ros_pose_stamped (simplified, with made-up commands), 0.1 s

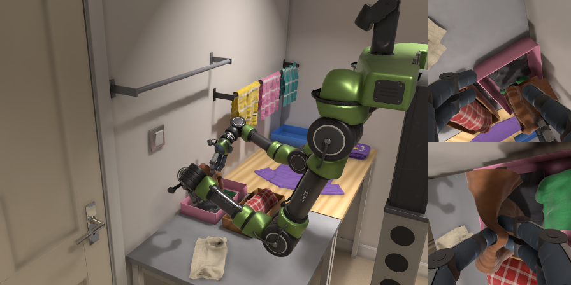R 659 -155 175, 13 46 -88, 0 -89 -46, 0, tips 0 -9 144, 12 5 146, -12 5 146. L 626 71 177, 17 -49 -85, 81 -42 40, 50, tips 0 34 145, 12 -33 147, -12 -33 147. Base. Camera -125 1218 951, 46 -81 -37, -87 -50 1
right_pose: {position: {x: 0.6592, y: -0.1552, z: 0.1749}, orientation: {x: -0.969, y: 0.017, z: -0.062, w: 0.238}}
right_gripper: {position: 0.0000}
right_thumb: {thumb_x: 0.0000, thumb_y: -0.0086, thumb_z: 0.1445}
right_index: {index_x: 0.0115, index_y: 0.0048, index_z: 0.1458}
right_middle: {middle_x: -0.0115, middle_y: 0.0047, middle_z: 0.1465}
left_pose: {position: {x: 0.6255, y: 0.0707, z: 0.1771}, orientation: {x: 0.840, y: 0.470, z: -0.046, w: 0.267}}
left_gripper: {position: 0.0504}
left_thumb: {thumb_x: 0.0000, thumb_y: 0.0342, thumb_z: 0.1452}
left_index: {index_x: 0.0115, index_y: -0.0332, index_z: 0.1465}
left_middle: {middle_x: -0.0115, middle_y: -0.0333, middle_z: 0.1465}
base: {forward: 0.0000, left: 0.0000, turn_left: 0.000}

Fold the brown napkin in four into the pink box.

right_pose: {position: {x: 0.6580, y: -0.1555, z: 0.1664}, orientation: {x: -0.969, y: 0.019, z: -0.064, w: 0.237}}
right_thumb: {thumb_x: 0.0000, thumb_y: 0.0090, thumb_z: 0.1355}
right_index: {index_x: 0.0115, index_y: -0.0088, index_z: 0.1391}
right_middle: {middle_x: -0.0115, middle_y: -0.0101, middle_z: 0.1392}
left_pose: {position: {x: 0.6255, y: 0.0710, z: 0.1771}, orientation: {x: 0.840, y: 0.470, z: -0.046, w: 0.267}}
left_gripper: {position: 0.0505}
left_thumb: {thumb_x: 0.0000, thumb_y: 0.0341, thumb_z: 0.1452}
left_index: {index_x: 0.0115, index_y: -0.0336, index_z: 0.1464}
left_middle: {middle_x: -0.0115, middle_y: -0.0338, middle_z: 0.1464}
base: {forward: 0.0001, left: 0.0000, turn_left: 0.000}
